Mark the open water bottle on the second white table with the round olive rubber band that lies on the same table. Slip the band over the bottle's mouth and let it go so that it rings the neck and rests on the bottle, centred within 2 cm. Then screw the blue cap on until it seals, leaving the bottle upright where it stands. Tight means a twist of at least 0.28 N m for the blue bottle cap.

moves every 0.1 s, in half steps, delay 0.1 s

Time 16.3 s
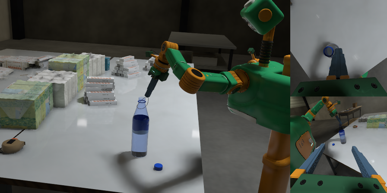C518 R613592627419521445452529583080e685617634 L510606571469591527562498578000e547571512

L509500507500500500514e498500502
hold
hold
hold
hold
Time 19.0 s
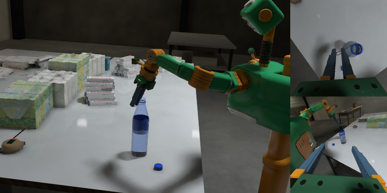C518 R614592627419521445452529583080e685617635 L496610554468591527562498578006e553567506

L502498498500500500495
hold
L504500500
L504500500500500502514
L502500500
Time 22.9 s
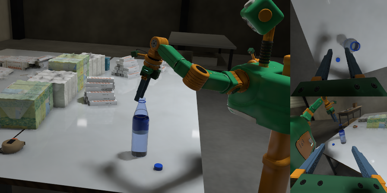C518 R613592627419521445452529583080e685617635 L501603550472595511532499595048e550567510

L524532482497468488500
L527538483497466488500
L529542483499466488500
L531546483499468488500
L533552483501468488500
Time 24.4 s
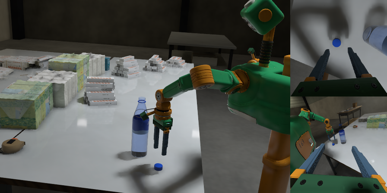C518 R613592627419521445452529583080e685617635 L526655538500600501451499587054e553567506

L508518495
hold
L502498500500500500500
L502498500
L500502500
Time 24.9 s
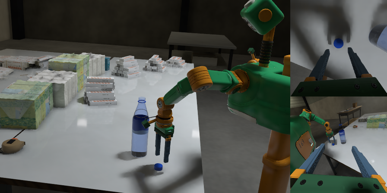C518 R613592627419521445452529583080e685617635 L528661537500600501449499586054e552568507

L496516496
L489528493
L489534493
L493534495
L498528496
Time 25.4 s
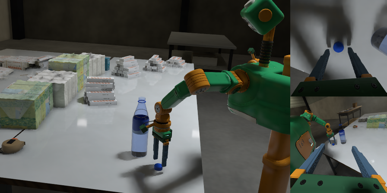C518 R613592627419521445452529583080e685617635 L525666536501600501449499586054e550571508

L500522498
L500512500
hold
hold
L502498500500500500460
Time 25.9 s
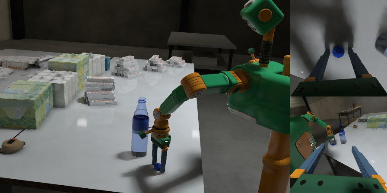C518 R613592627419521445452529583080e685617635 L525671536500600501449499586054e548575510

L502500500500500500460
L502500500500500500460
L502500498500500500466
hold
hold
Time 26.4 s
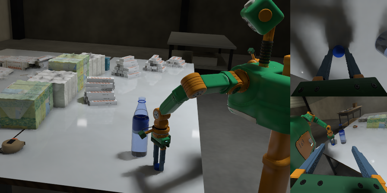C518 R614592627419521445452529583080e685617635 L525671535501600501449500586034e548575510

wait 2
L500478500500494502500
L500454502500488502500
L500430504500480500500e524468482
L501414506500474498500e530466479
L499404506500470498500e530468481
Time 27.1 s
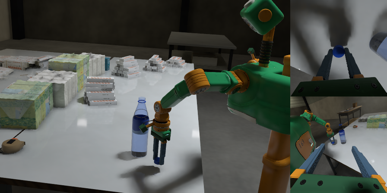C518 R613592627419521445452529583080e685617635 L524662536499600501442499581034e551570507

L497400508502468498500
L497400512502468498500
L496400516500468498500
L494402519500466498500
L492404523500464498500
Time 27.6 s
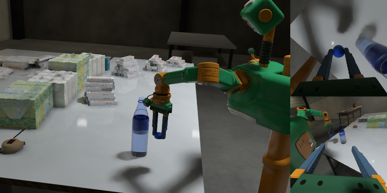C518 R614592627419521445452529583080e685617635 L523634539500600501421499561034e558562504

L486408527500462498500
L483414532500462498500
L479424538502464500500e469486537
L476432544502462500500e479460550
L469442555502462500500e480446568
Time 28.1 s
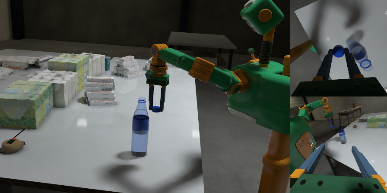C518 R613592627419521446452529583080e685617635 L519610547501600500405501532034e553559510

L460454568502464502500
L455472575502470504500
L455488573502476504500
L461498558502484504500
L473504539504490504500
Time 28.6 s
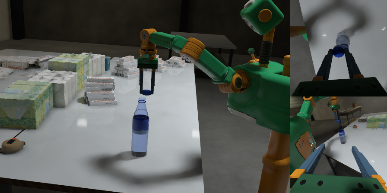C518 R613592627419521446452529583080e685617635 L508600565502600500400502503034e547548533

L488502519
L498500504502498502500
hold
hold
L503502484
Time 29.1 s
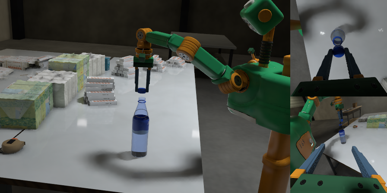C518 R614592627419521445452529583080e685617635 L504601571500600501400500498034e545548540

L505506469
L506512473500502500500e497510472
L505518486
L504518496
L504516500498500500500
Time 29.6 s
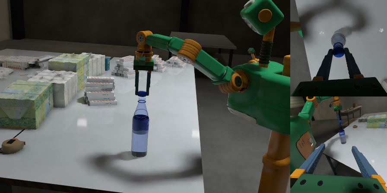C518 R614592627419521445452529583080e685617635 L505603566500600502400500499034e545550534

L502516502
L502516500
L502514498
L500510498
hold
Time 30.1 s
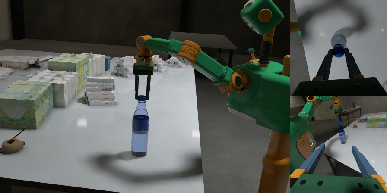C518 R614592627419521445452529583080e685617635 L505607566500600501400500498034e545551533

hold
hold
hold
L496514498500520500500
L496516498500540500500
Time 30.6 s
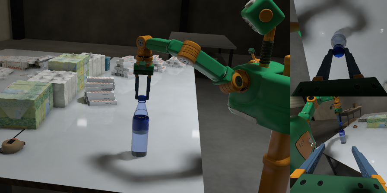C518 R614592627419521445452529583080e685617635 L505607566500600501400500498034e544551533

L496518498500556498500
L494518499500570498500
L494520499500582498500
L496520498500592498500
L496520498500596498500
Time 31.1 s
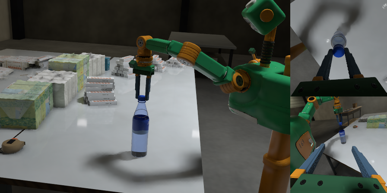C518 R615592627419521445452529583080e685617635 L505608566500600501415500552034e544553533

L494520499500598498500
L494522499500598498500
L494522499500598498500
L494522499500600498500e491520491
L494524499500598498500
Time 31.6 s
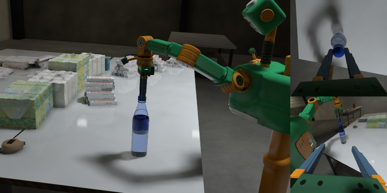C518 R615592627419521445452529583080e685617635 L505608566499600501490499600034e543554532

L492524499500598498500
L492524499500598498500
L492524499500598498500
L492526499500600498500
L492526499500600498500
